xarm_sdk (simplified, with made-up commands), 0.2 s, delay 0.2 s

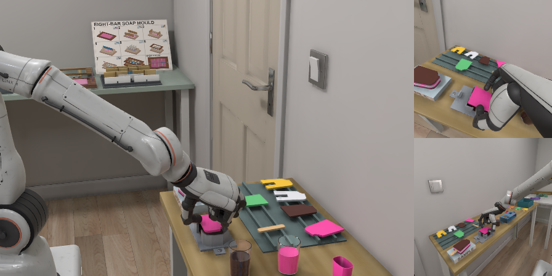R 513 14 916, 1 32 -95, 100 0 2, 30, tips 23 32 157, 23 102 157, 9 65 89, -15 61 79, -31 60 72. Base. Camera 247 -1126 1538, 21 92 -33, 98 -22 0
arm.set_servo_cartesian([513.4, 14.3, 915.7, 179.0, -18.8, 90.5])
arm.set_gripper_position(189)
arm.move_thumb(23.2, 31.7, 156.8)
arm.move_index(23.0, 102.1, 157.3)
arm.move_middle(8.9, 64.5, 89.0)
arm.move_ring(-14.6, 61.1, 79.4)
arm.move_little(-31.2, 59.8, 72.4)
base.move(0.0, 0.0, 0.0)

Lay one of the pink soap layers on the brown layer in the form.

arm.set_servo_cartesian([513.8, 13.0, 905.9, 179.5, -19.0, 92.4])
arm.set_gripper_position(96)
arm.move_thumb(23.6, 38.2, 154.8)
arm.move_index(23.4, 96.3, 155.3)
arm.move_middle(8.9, 64.2, 89.3)
arm.move_ring(-14.5, 60.9, 79.5)
arm.move_little(-30.4, 59.3, 72.9)
